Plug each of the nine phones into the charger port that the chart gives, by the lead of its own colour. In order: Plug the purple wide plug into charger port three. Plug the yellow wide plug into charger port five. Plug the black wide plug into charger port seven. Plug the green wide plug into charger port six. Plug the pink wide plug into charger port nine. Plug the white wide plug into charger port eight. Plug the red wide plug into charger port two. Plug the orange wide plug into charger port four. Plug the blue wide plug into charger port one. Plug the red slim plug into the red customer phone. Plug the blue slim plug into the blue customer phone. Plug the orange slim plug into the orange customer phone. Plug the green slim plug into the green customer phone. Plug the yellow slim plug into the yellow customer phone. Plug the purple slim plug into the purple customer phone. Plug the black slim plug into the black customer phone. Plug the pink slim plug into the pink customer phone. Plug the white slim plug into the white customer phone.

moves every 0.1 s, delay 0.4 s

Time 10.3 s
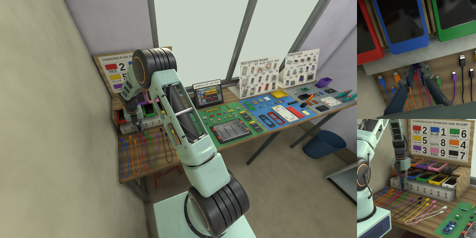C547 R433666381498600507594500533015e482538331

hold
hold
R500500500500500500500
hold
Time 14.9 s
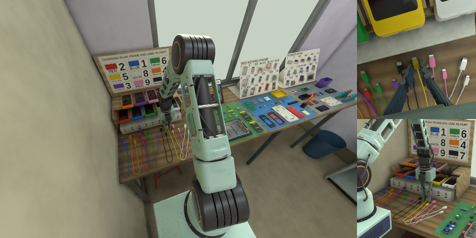C547 R478671387497600507594500535016e506532335

hold
R499493500
R496486499
R488487497
R480493494500501500500
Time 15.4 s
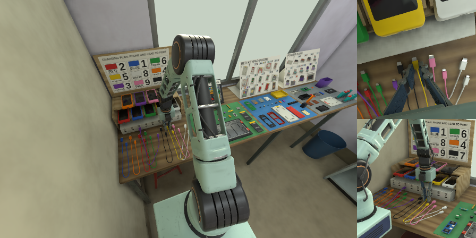C547 R478671387498600507594500535015e506532335

R470497491
R463498490500501500500e481501496
R465498490e483502496
R473499492500501501500
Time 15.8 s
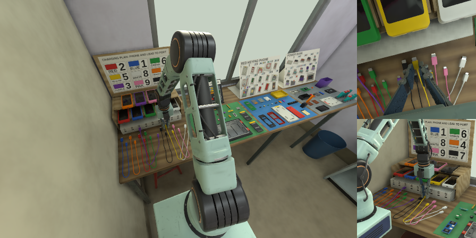C547 R474666387497600507594500535015e506530333

R482500498
R490500504
R496500504
R499500501
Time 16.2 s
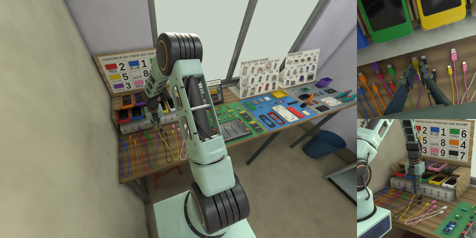C547 R460665382498600507594500533015e498530331

R500500500501500500500
R500500500
hold
hold
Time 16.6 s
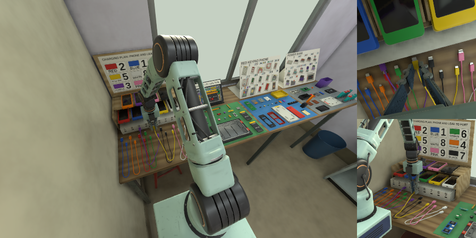C547 R456665383497600507594501533015e495531331

R499500503
R498500505
R498500507
R497500507
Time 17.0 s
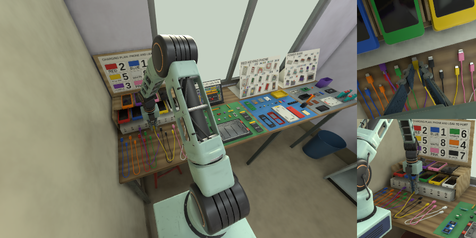C547 R456665383497600508594500533015e495531331

R497500508
R497499509502500500500
R496500512
R495500513
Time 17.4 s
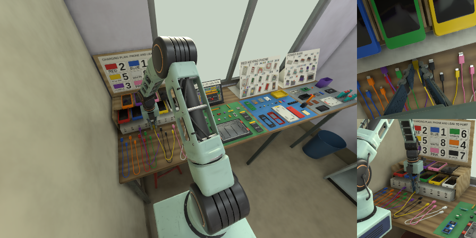C547 R456665385497600507594500533015e495532332

R495500512
R497500508
R498500503
R500500498501500501500
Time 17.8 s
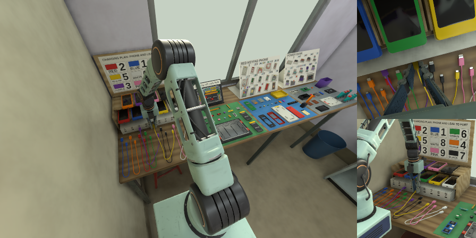C547 R455666388498600507594499533015e494534333

R501499497
hold
hold
R500499500500500500500
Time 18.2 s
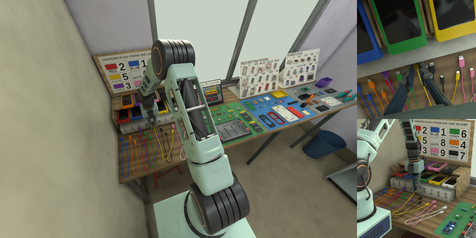C547 R455666388498600508594499533015e494534333

hold
hold
hold
R500500500
hold
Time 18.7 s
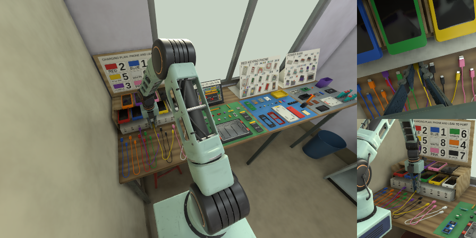C547 R455666387497600508594500533015e494534333

hold
hold
R500500500500500500510
R500500500500500500507
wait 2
R500497499
R500485498499500500500
R501474498
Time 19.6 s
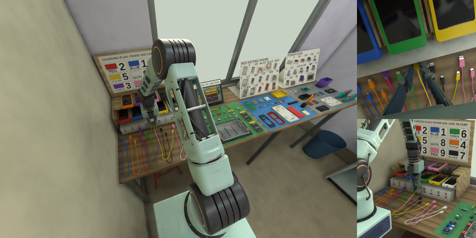C547 R455666388497600508594500533025e494534333

R503474499
R506482499500501500500
R515495499500504500500
R524506497499506500500
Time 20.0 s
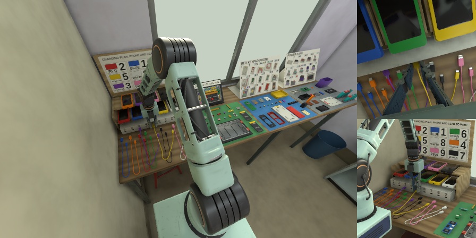C547 R455664387497600508594500533022e495532331

R526512497499506500500
R522511498499505499500
R512507499
R503502499
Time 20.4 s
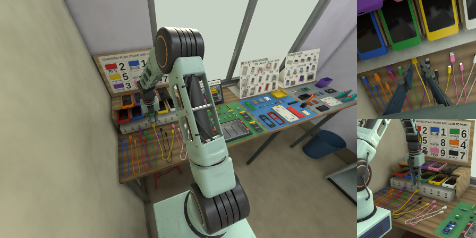C547 R458655387497600508595500530022e498527328

R501500499500500500500
hold
R500502500
R500511497500499500500
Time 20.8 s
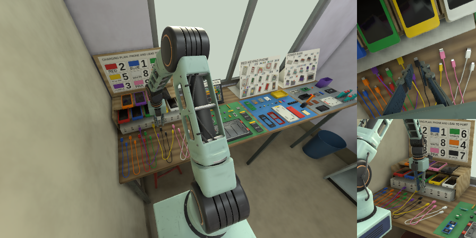C547 R467659386498600507597500524022e501527329

R501519495500498500500
R501521495
R500518497500499500500
R500514498
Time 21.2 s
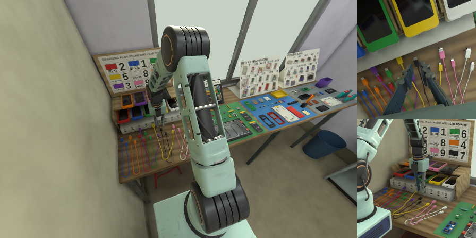C547 R467660385498600507597500524022e501527329

R500511499
R500505500
hold
R500500500500500500485
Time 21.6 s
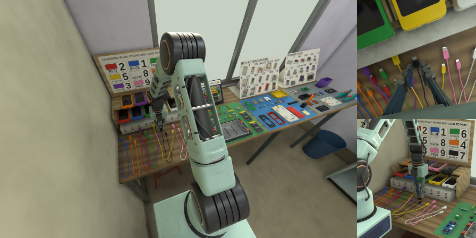C547 R468668383498600506597500526022e499531332

hold
hold
hold
hold
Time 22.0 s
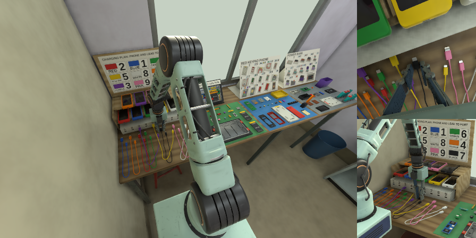C547 R468671383498600506597500526022e499532333

hold
R501493501
R504486502
R510487505500498500500
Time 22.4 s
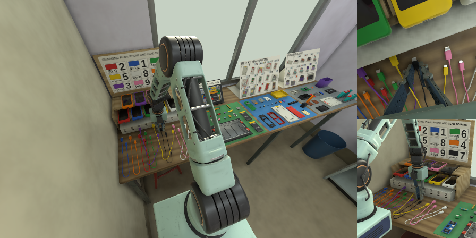C547 R468671383498600506597500526015e499532333

R517492509500496500500
R521496511500496500500
R521497512500496500500
R513499511501497500500
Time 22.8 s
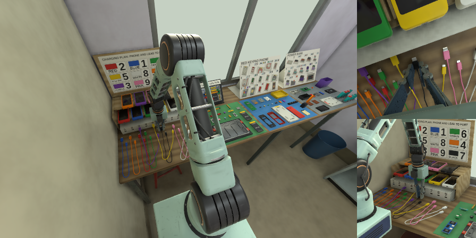C547 R468668384498600506597500526015e500531332

R505501509
hold
hold
hold
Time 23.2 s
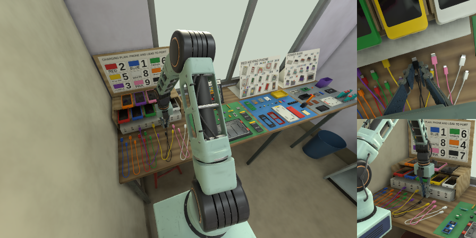C547 R476665388498600507595500532015e506530333

hold
R499499503
R499499506
R498500508
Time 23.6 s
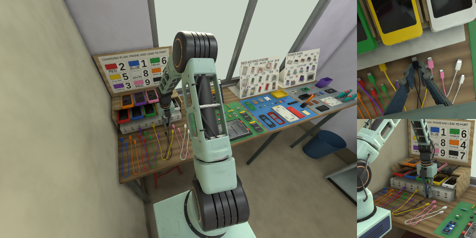C547 R478666390498600507594500533015e507530334

R497500508
R497500508
R497500509502500501500
R496500512
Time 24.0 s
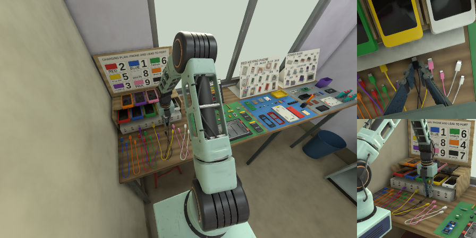C547 R477665391498600507594500533015e507531334

R495499514
hold
hold
R499500503
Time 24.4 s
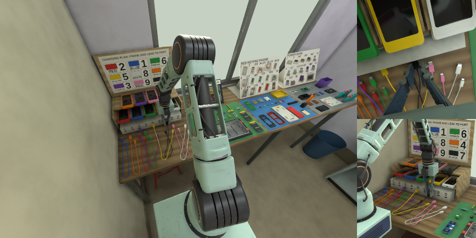C547 R477665394498600507595500533015e507533336

R500500498502500500500
R501499498500500500500
R501499498
hold
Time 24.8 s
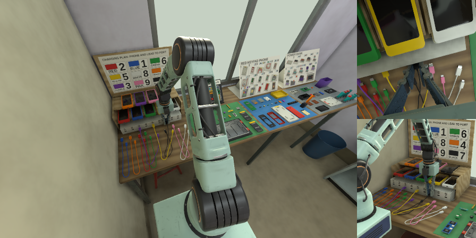C547 R476665396498600506595500533015e506534337

hold
R500500500
hold
hold
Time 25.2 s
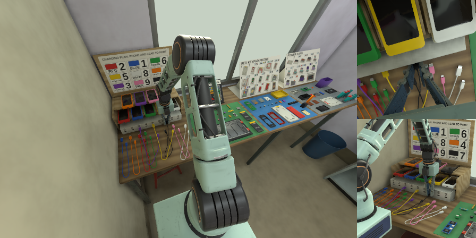C547 R476665395497600507595500533015e507533336

hold
R500500499500500500510
R500500499500500500507
hold
hold
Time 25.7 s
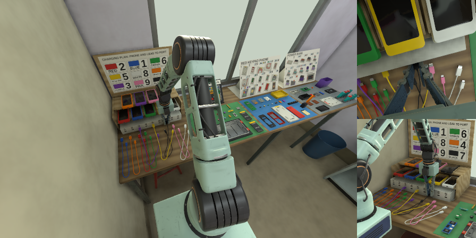C547 R476665395497600507595500533015e507533336

R500495500
R501483499
R500474498
R496475497
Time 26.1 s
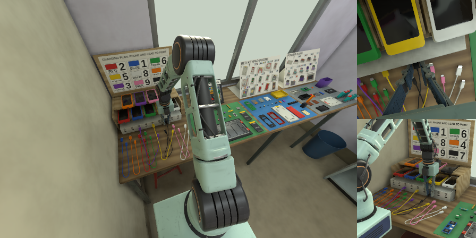C547 R476665395497600507595500533022e507533336

R488483494
R476493488
R466500483
R458506479
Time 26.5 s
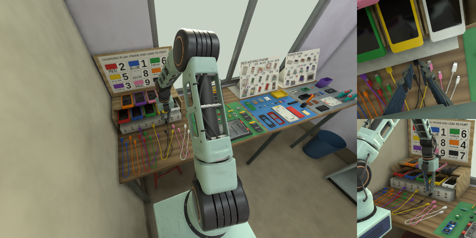C547 R476659395497600507595500533022e508529333

R454508477
R453509476
R457508478
R467506483
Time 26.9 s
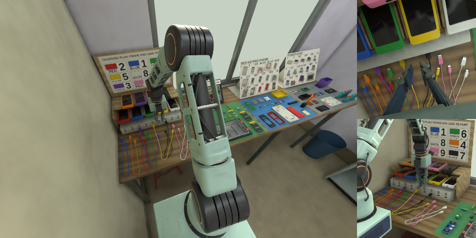C547 R467655390498600507595500533022e503527329

R479504489
R491502496
hold
R500500500
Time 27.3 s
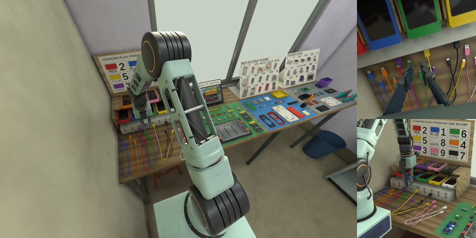C547 R446659378498600507595499533022e491529326

hold
R501502499
R504507496
R505513494
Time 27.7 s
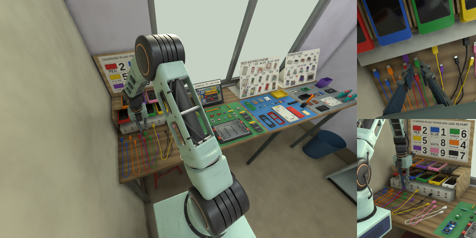C547 R442660377498600507595500533022e487530325

R502517496
R500517499
R500512500
R500506500
